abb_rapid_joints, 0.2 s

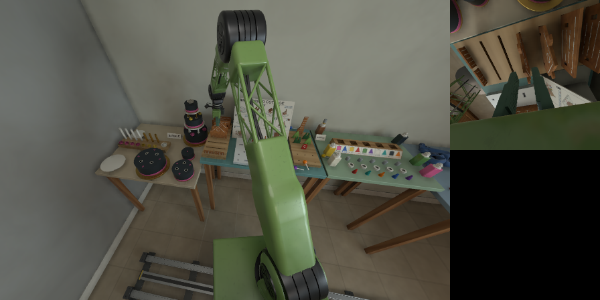R joints -12 45 93 0 42 -65, 903 179 995, 0 0 -100, 97 -22 0, 26. Torso joints 710. Base. Camera 21 189 1632, 70 -5 -71, -7 -100 0
MoveAbsJ [-12.0,44.8,93.1,-0.2,42.3,-65.0], vmax, fine, tool0;
g_MoveTo 26.0;
Set_torso [709.6];
Set_base [0.0,0.0,0.0];

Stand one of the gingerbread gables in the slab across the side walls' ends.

MoveAbsJ [-12.0,45.0,93.1,-0.2,42.0,-64.9], vmax, fine, tool0;
